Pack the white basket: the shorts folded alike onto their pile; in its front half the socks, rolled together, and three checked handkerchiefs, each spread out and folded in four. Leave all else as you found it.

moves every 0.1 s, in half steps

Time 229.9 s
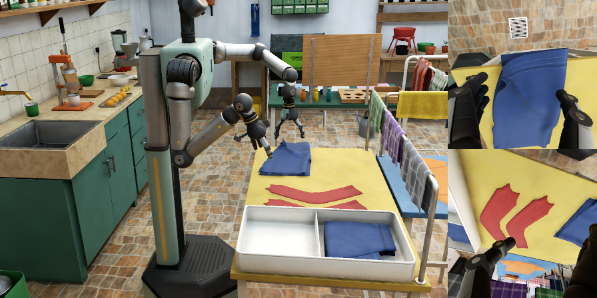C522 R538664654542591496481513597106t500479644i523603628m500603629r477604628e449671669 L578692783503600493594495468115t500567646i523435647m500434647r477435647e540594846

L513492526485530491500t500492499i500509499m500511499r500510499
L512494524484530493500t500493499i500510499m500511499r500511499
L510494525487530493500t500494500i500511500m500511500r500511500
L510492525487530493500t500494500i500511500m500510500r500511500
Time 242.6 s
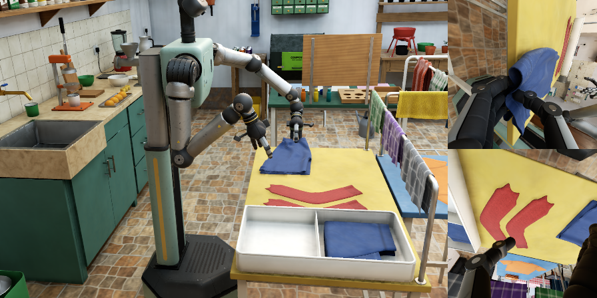C522 R538664654542591495481513597106t500479644i523603628m500603629r477604628e449671669 L588705792488557419491418443000t500493637i523485647m500481652r477485647e533610850

L496482488514500499500
L496484485513500497500
L496482483512500498500
L495484481512500498500
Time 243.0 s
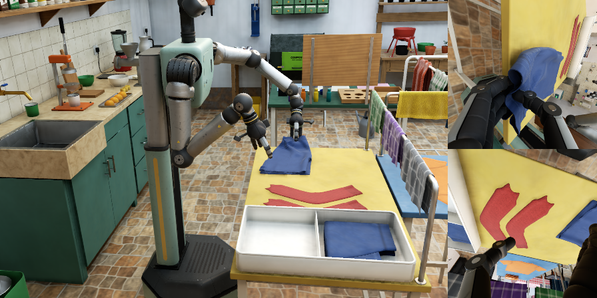C522 R538664654542591495481513597106t500479644i523603628m500603629r477604628e449671669 L588702789489565425490424436000t500492637i523485647m500481652r477485647e533604852

L494490487
L496494495503500500500
hold
L499498498
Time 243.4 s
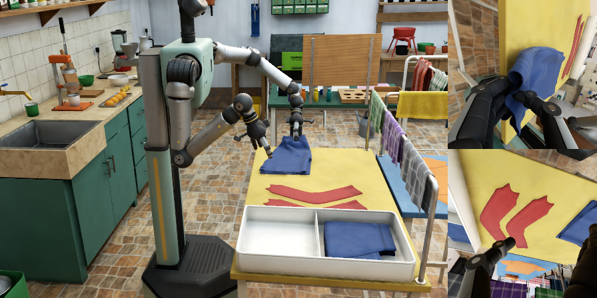C522 R538664654542591495481513597106t500479644i523603628m500603629r477604628e449671669 L588701788489567427490426434000t500493637i523485647m500481652r477485647e533602853

hold
hold
L497484490509500498500
L496472483517500496500
L495466478522500495500
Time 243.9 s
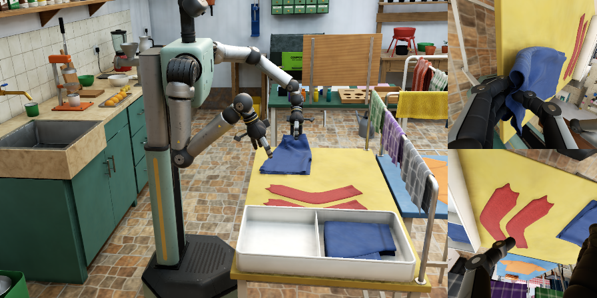C522 R538664654542591495481513597106t500479644i523603628m500603629r477604628e449671669 L588698786490572431489430429000t500492637i523485647m500480652r477485647e533599854

L494468477523500497500
L495470478522500498500
L495472478520502497500
L495472478522502495500
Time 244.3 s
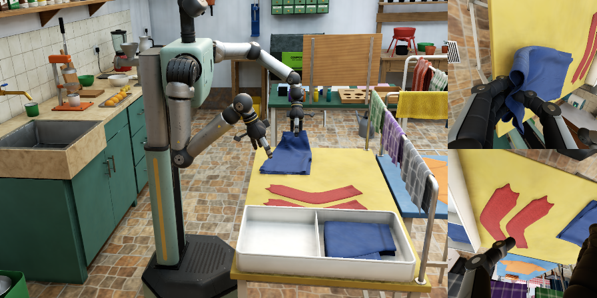C522 R538664654542591495481513597106t500479644i523603628m500603629r477604628e449671669 L587693782492582444487443419000t500493637i523485647m500480652r477485647e534593854

L494472477523500497500
L494474477523500497500
L494476477523500497500
L496476475523500497500
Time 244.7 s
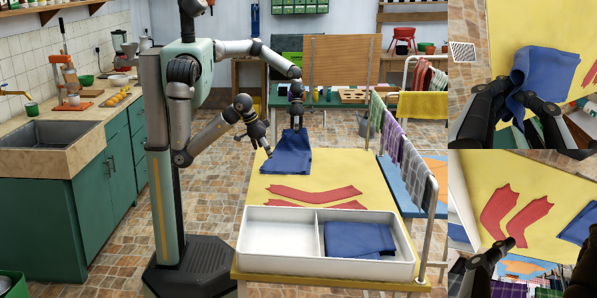C522 R538664654542591495481513597106t500479644i523603628m500603629r477604628e449671669 L586687778494591459486458410000t500493637i523485647m500480652r477485647e537588850

L497476477525500496500
L494478477523500497500e530470461
L493478475523500497500
L494480474523500497500
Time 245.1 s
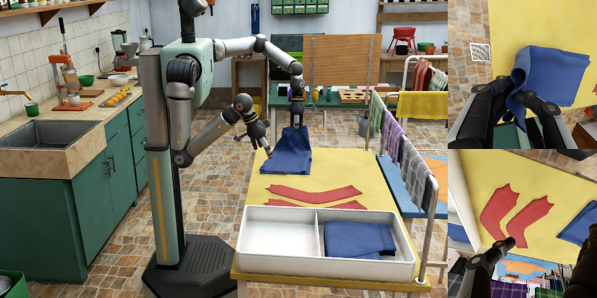C522 R538664654542591495481513597106t500479644i523603628m500603629r477604628e449671669 L586684774496596474485473405000t500492637i523485647m500480652r477485647e543582842

L496482475523500497500
L496488485
L496494495504500499500
hold
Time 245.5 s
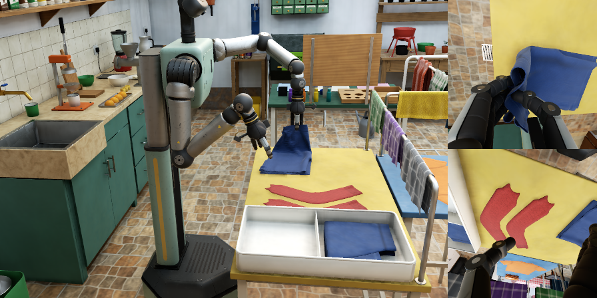C522 R538664653542591496481513597106t500479644i523603628m500603629r477604628e449671669 L585681770498599487485486402000t500491636i523485647m500480652r477485647e547579835

hold
hold
L499498498
hold
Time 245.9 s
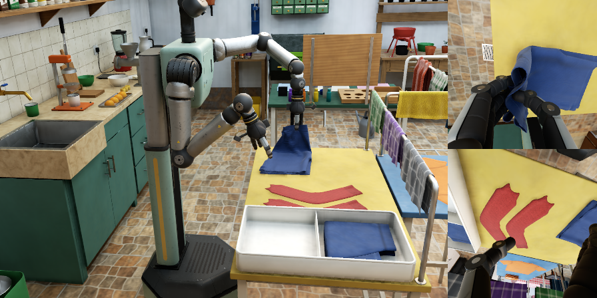C522 R538664654542591496481513597106t500479644i523603628m500603629r477604628e449671669 L585681770498599487485486402000t500492636i523485647m500480652r477485647e547579835

L497498503 B501499500
L494498505 B502498500
L493498508 B502497500
L495498509 B503495500
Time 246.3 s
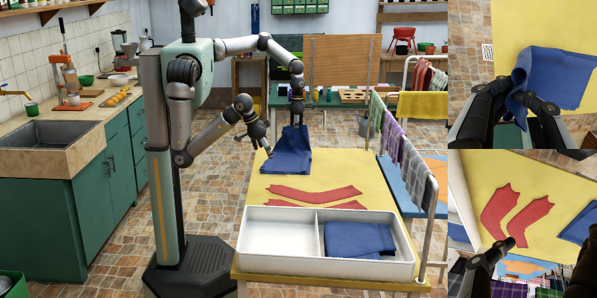C522 R539664653542591496481513597106t500479644i523603628m500603629r477604628e449671668 L585681770498599486485486402000t500492636i523485647m500480652r477485647e547579836

L492498512 B504494500
L490498513 B505493500
L491498515 B505493500
L489498519 B506491500
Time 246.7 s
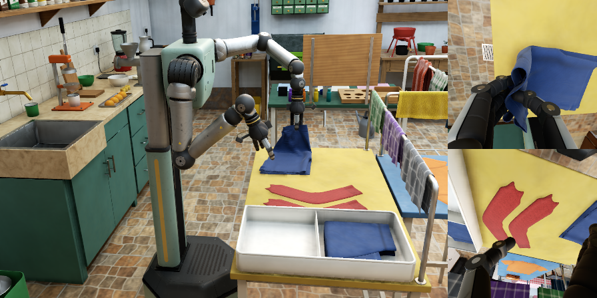C522 R540664650542591496481513597106t500479644i523603628m500603629r477604628e451671665 L585681770498599486485486402000t500492636i523485647m500480652r477485647e547579835

L488498523 B507490500
L488498523 B507490500
L486498521 B507490500
L484498525 B508488500
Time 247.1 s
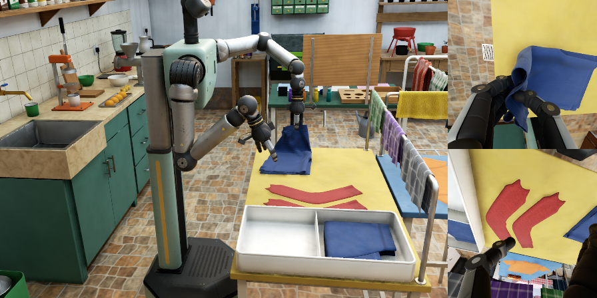C522 R543664645542591496481513597106t500479644i523603628m500603629r477604628e453671660 L585681771498599486485486402000t500492636i523485647m500480652r477485647e546579835

L486496527 B509487500
L486496527 B509487500
L484498528 B509487499
L483498529 B509487499
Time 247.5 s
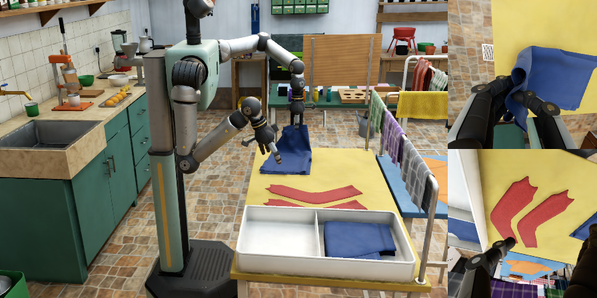C522 R546664638542591496482513597106t500479644i523603628m500603629r477604628e456671653 L585681771498599486485486402000t500491636i523485647m500479652r477485647e545579834

L484498528 B509487500
L484498531 B510487500
L483498529 B510487500
L484498528 B509486500
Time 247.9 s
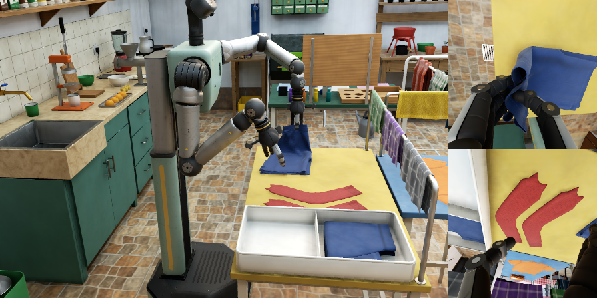C522 R549664632542591495482513597106t500479644i523603628m500603629r477604628e459671647 L585681771498599486485486402000t500492636i523485647m500480652r477485647e544579833

L484498528 B509486500
L483498527 B509487500
L484498528 B509488500
L487498526 B508489500
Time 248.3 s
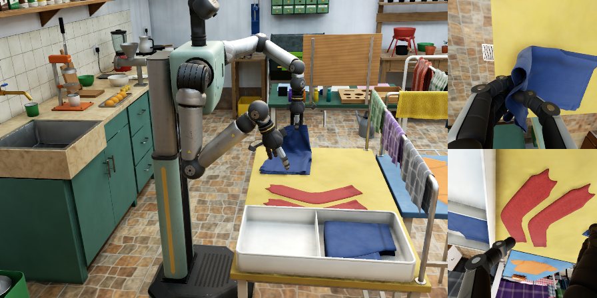C522 R552664626542591496482513597106t500479644i523603628m500603629r477604628e463671641 L585681771498599487485486402000t500492636i523485647m500480652r477485647e542580832

L488498523 B507489500
L488498523 B507489500
L486496521 B507490500
L488496517 B506491500
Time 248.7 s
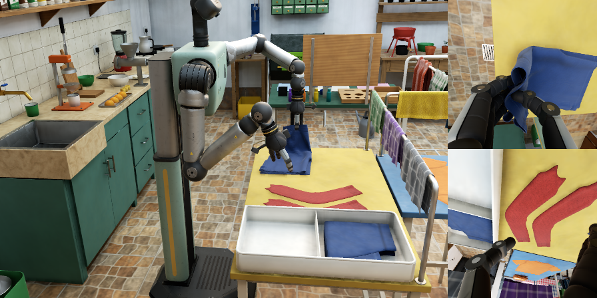C522 R554664621542591495482513597106t500479644i523603628m500603629r477604628e465671636 L585681771498599486485486402000t500491636i523485647m500479652r477485647e540581830

L490498516 B506492500
L490498516 B505493500
L493498513 B504495500
L493498511 B503495500
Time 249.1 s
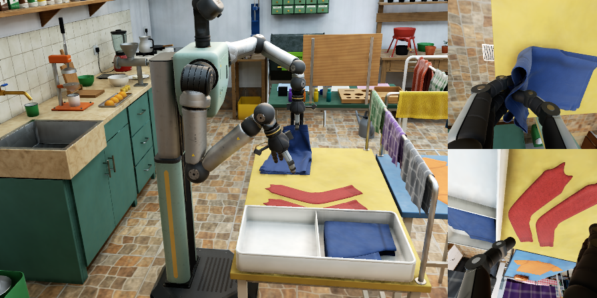C522 R556664617542591496482513597106t500479644i523603628m500603629r477604628e467671632 L586681771498599486485486402000t500492636i523485647m500480652r477485647e539581829

L493498508 B503496500
L494498505 B502497500
hold
hold
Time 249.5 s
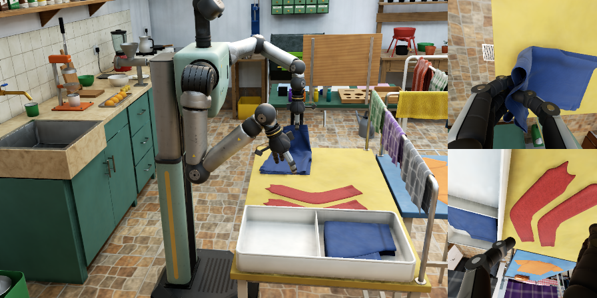C522 R557664616542591496482513597106t500479644i523603628m500603629r477604628e467671631 L586681771498599487485486402000t500492636i523485647m500480652r477485647e538581829

hold
B500497500
B500487500
B500472500
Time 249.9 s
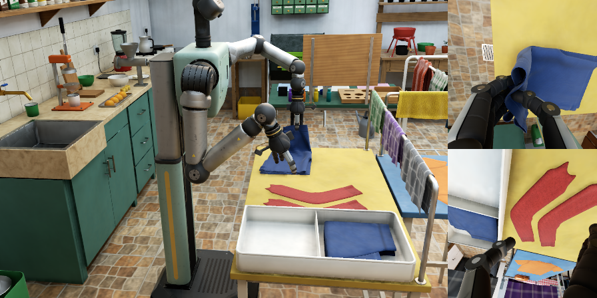C522 R557664615542591495482514597106t500479644i523603628m500603629r477604628e467671629 L585681770498599486485486402000t500491636i523485647m500479652r477484647e538581827

B500458500
B500448500
B500444500
B500445501
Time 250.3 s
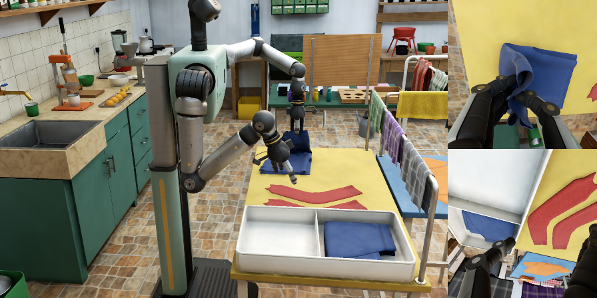C522 R553665592542591496482513597106t500479644i523603628m500603629r477604628e464671608 L582681747498599487485487402000t500492636i523485647m500480652r477484647e535581805

B501450501
B501460501
B500474500
B500487499
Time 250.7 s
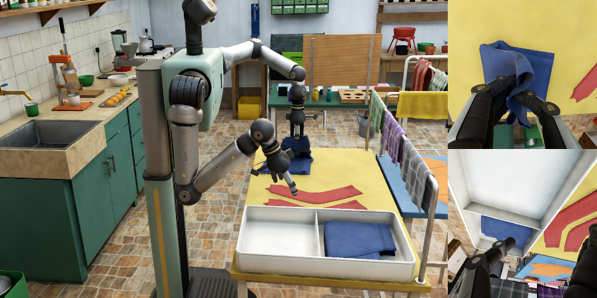C522 R551665574542591496481513597106t500479644i523603628m500603629r477604628e462671590 L579681729498599487485487402000t500491636i523485647m500479652r477484647e532581788

hold
hold
hold
hold
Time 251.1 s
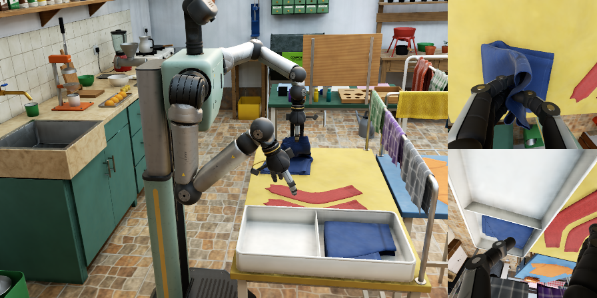C522 R551664575542591495481514597106t500479644i523603628m500603629r477604628e461671589 L580681730498599486485486402000t500492636i523485647m500480652r477484647e532581787

hold
hold
hold
hold
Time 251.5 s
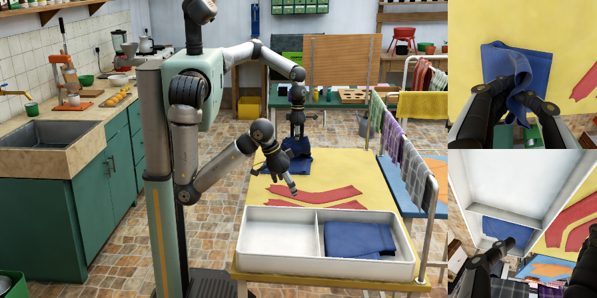C522 R551664574542591496482513597106t500479644i523603628m500603629r477604628e461671589 L579681729498599487485486402000t500492636i523485647m500480652r477484647e532581787

L497500490512500498500
L494502477523500497500
L493504469527500496500
L495504471527500496500
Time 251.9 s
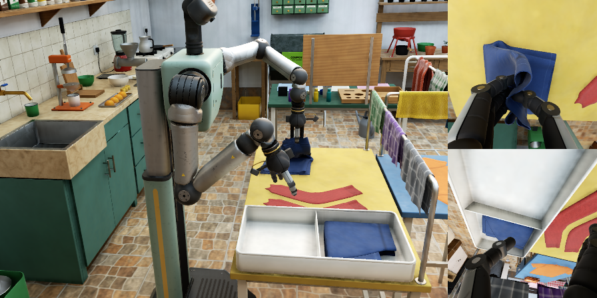C522 R551664574542591495482513597106t500479644i523603628m500603629r477604628e461671589 L579682726500600500485500401000t500491636i523485647m500479652r477484647e541580780

L494506474527500496500
L493508475526500494500
L493508475526500494500e561486420
L493508475527500496500e563478403
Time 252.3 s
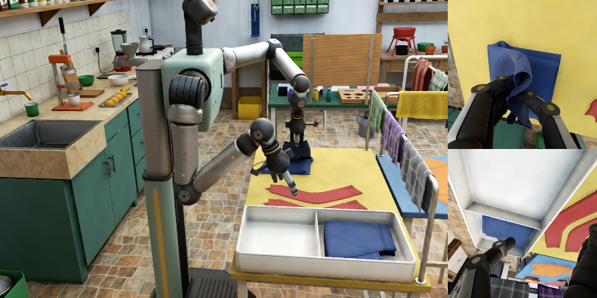C522 R551664574542591495482514597106t500479644i523603628m500603629r477604628e461671589 L578684721504598520485521403000t500492636i523485647m500480652r477484647e554578765

L496508475527500496500e559478394
L496510475526500497500e550484390
L494512477523500497500e540490393
L494514477523500497500e533494394
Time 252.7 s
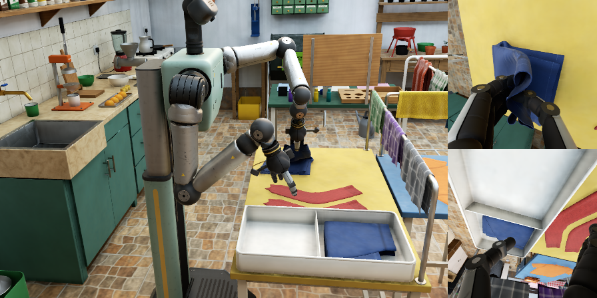C522 R551664574542591495482513597106t500479644i523603628m500603629r477604628e461671589 L577687716506592539486540409000t500491636i523485647m500479652r477484647e565574742

L495514478523500497500e526502392
L494514477522500498500e519504395
L492516478520500497500e512516403
L494518479522500495500e506524403
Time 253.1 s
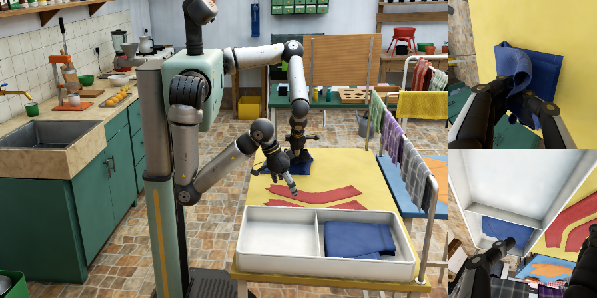C522 R551664574542591495482513597106t500479644i523603628m500603629r477604628e461672589 L577690711508584554487555417000t500490635i523485647m500479652r477484647e569576720

L497520480522500495500e500524398
L495522478520500497500e492528394
L495522478520500497500e486530399
L495520481520500497500e482532407
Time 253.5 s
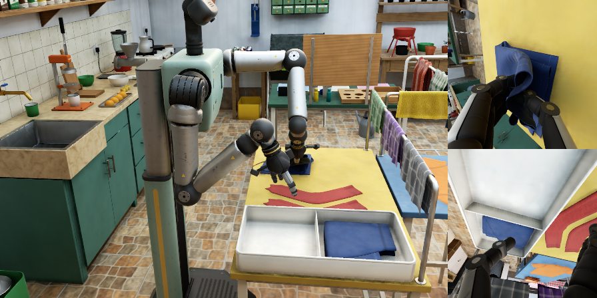C522 R551664574542591496482513597106t500479644i523603628m500603629r477604628e461672589 L576695707510573567489568427000t500491635i523485647m500479652r477484647e568581697

L496512488e488520443
Re503500500 L497502497
L500500503500502500500
hold
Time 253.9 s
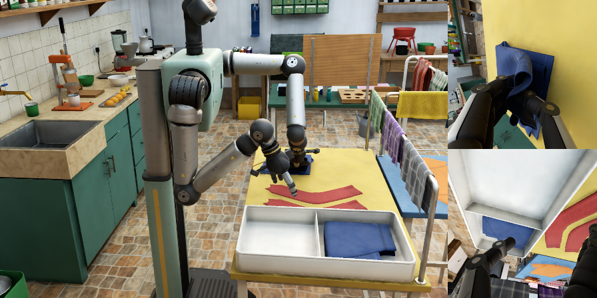C522 R551665574542591496482513597106t500479644i523603628m500603629r477604628e461672589 L576697705511569571490572431000t500491635i523485647m500479652r477484647e566584690

hold
hold
hold
hold
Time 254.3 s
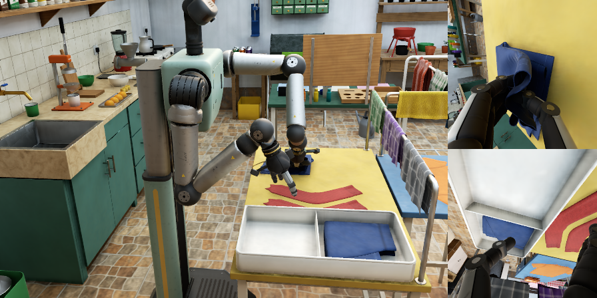C522 R551664574542591496482513597106t500479644i523603628m500603629r477604628e461671589 L576697705511569571489572431000t500490635i523485647m500479652r477484647e566584690

Lt500494494i500499500m500525491r500499500
Lt500507500m500499498
Lt500514502
Lm500500498
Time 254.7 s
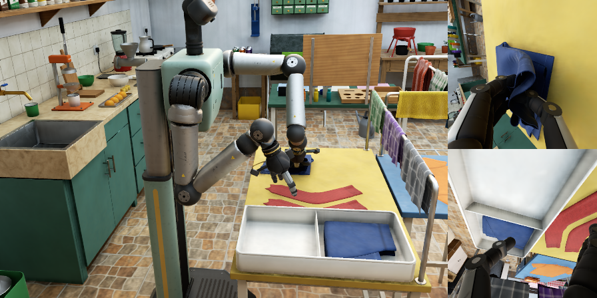C522 R551664574542591496482513597106t500479644i523603628m500603629r477604628e461671589 L576697705511569571489572431000t500496635i523484647m500479651r477484647e566584690

Lt500514502m500503497
Lt500515502m500504497
Lt500518503m500504497
Lt500529506
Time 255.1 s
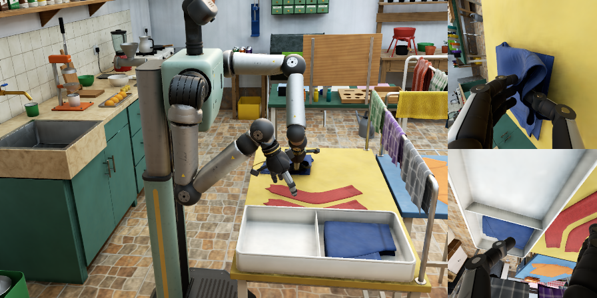C522 R551664574542591496482513597106t500479644i523603628m500603629r477604628e461671589 L576697705511569571489572431013t500513640i523484647m500483647r477484647e566584690

Lt500529505
hold
hold
hold
